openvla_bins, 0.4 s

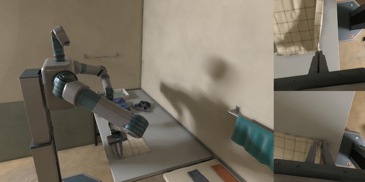R -123 451 1270, 8 92 39, -93 21 -31, 20. L -239 252 1599, -2 93 36, -93 12 -35, 2. Base. Camera 900, 2 -93 -36

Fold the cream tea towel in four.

126 104 118 128 128 128 90 128 128 128 128 128 128 0 128 128 128
